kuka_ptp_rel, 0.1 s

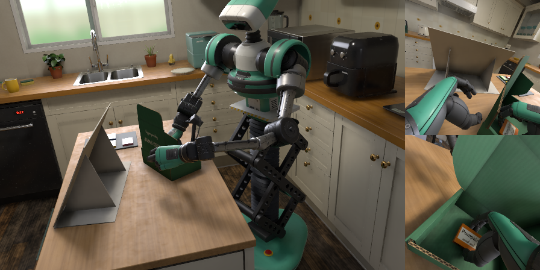R joints 39 14 -53 101 8 -85 51, 491 21 877, 1 2 -100, 100 7 1, 45, tips 15 16 124, 24 77 125, 6 76 125, -10 43 56, -22 41 51. L joints 42 27 -14 69 92 -71 -7, 591 151 984, -22 -79 -58, -92 36 -14, 41, tips 15 -19 125, 24 -75 125, 6 -74 125, -10 -41 66, -22 -40 59. Torso joints 293. Base. Camera 1056 1147 1516, -50 -78 -39, -82 56 -8

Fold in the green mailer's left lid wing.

R: GRIP(30.3)
L: PTP_REL {A1 -2.14, A2 0.78, A3 0.45, A4 3.29, A5 0.00, A6 0.44, A7 1.32}
L: GRIP(40.5)
